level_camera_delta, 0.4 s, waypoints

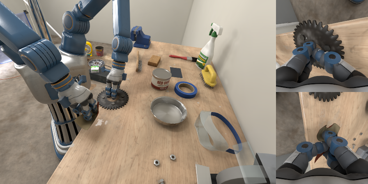R -153 377 319, 42 91 -8, 88 -42 -20, 0, tips 0 2 104, 19 9 120, -19 9 120. L -85 432 499, -15 91 -38, 34 41 85, 0, tips 0 -10 106, 11 -23 124, -16 -24 124. Camera 447, 5 65 76, 100 -7 0

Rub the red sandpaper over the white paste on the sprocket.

R504498501502502499500t500503497i499496498m506493496 L489478503501501499501t500499500i506501500m500500500
